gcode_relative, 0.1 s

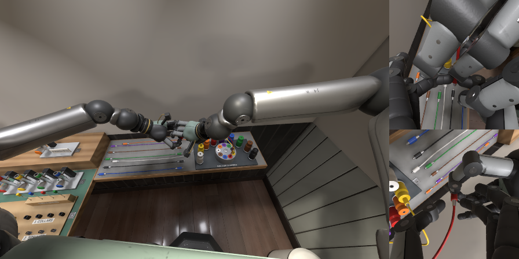R 504 84 1080, 44 52 -73, 5 80 59, 23, tips 0 -24 143, 23 41 147, 0 17 145, -23 41 147. L 510 100 1055, 20 -75 -62, -97 -22 -6, 4, tips 0 13 129, 23 -78 145, 0 -9 130, -23 -78 145. Base. Camera 135 8 1513, 69 6 -72, 8 -100 0

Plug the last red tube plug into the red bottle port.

T1 G91 G1 X0.0 Y0.0 Z0.0 A0.0 B0.0 C0.0 S24.4
T1 M100 (thumb) 0.0 1.4 0.6
T2 G91 G1 X0.0 Y0.0 Z0.0 A0.0 B0.0 C0.0 S0.0
